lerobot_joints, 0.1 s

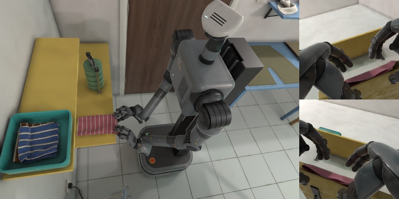R joints -8 5 -39 55 7 82 -8, 427 -40 -2, 89 46 0, 0 0 100, 50, tips 17 14 124, 27 80 124, 6 80 124, -13 40 67. L joints -9 2 -34 54 2 82 -6, 428 43 -2, 90 -44 0, 0 0 -100, 51, tips 17 -13 124, 27 -80 125, 6 -80 125, -13 -40 67. Torso joints 667. Base. Camera 456 503 1026, -21 -53 -82, -97 18 14
{"right_j1.pos": -7.6, "right_j2.pos": 4.8, "right_j3.pos": -39.0, "right_j4.pos": 54.5, "right_j5.pos": 7.3, "right_j6.pos": 81.8, "right_j7.pos": -7.6, "right_grip.pos": 52, "right_thumb_x.pos": 16.9, "right_thumb_y.pos": 13.7, "right_thumb_z.pos": 123.5, "right_index_x.pos": 26.6, "right_index_y.pos": 80.3, "right_index_z.pos": 124.2, "right_middle_x.pos": 5.6, "right_middle_y.pos": 79.9, "right_middle_z.pos": 124.4, "right_ring_x.pos": -13.1, "right_ring_y.pos": 40.0, "right_ring_z.pos": 66.8, "left_j1.pos": -9.1, "left_j2.pos": 1.9, "left_j3.pos": -33.9, "left_j4.pos": 53.9, "left_j5.pos": 2.4, "left_j6.pos": 81.6, "left_j7.pos": -6.0, "left_grip.pos": 53, "left_thumb_x.pos": 16.9, "left_thumb_y.pos": -12.6, "left_thumb_z.pos": 123.8, "left_index_x.pos": 26.6, "left_index_y.pos": -80.3, "left_index_z.pos": 125.0, "left_middle_x.pos": 5.6, "left_middle_y.pos": -80.4, "left_middle_z.pos": 124.6, "left_ring_x.pos": -13.1, "left_ring_y.pos": -40.1, "left_ring_z.pos": 67.2, "t1.pos": 666.6, "forward.pos": 0.0, "left.pos": 0.0, "turn_left.pos": 0.0}

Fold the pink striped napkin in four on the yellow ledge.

{"right_j1.pos": -8.4, "right_j2.pos": 5.0, "right_j3.pos": -39.1, "right_j4.pos": 55.5, "right_j5.pos": 7.0, "right_j6.pos": 81.6, "right_j7.pos": -7.7, "right_grip.pos": 45, "right_thumb_x.pos": 17.3, "right_thumb_y.pos": 21.4, "right_thumb_z.pos": 123.1, "right_index_x.pos": 26.2, "right_index_y.pos": 75.8, "right_index_z.pos": 124.6, "right_middle_x.pos": 5.6, "right_middle_y.pos": 76.6, "right_middle_z.pos": 124.8, "right_ring_x.pos": -13.1, "right_ring_y.pos": 40.0, "right_ring_z.pos": 65.7, "left_j1.pos": -10.1, "left_j2.pos": 2.1, "left_j3.pos": -34.0, "left_j4.pos": 55.0, "left_j5.pos": 2.1, "left_j6.pos": 81.4, "left_j7.pos": -6.0, "left_grip.pos": 48, "left_thumb_x.pos": 16.9, "left_thumb_y.pos": -18.0, "left_thumb_z.pos": 123.3, "left_index_x.pos": 26.6, "left_index_y.pos": -77.6, "left_index_z.pos": 124.5, "left_middle_x.pos": 5.6, "left_middle_y.pos": -77.5, "left_middle_z.pos": 124.1, "left_ring_x.pos": -13.1, "left_ring_y.pos": -40.1, "left_ring_z.pos": 66.3, "t1.pos": 666.6, "forward.pos": 0.0, "left.pos": 0.0, "turn_left.pos": 0.0}
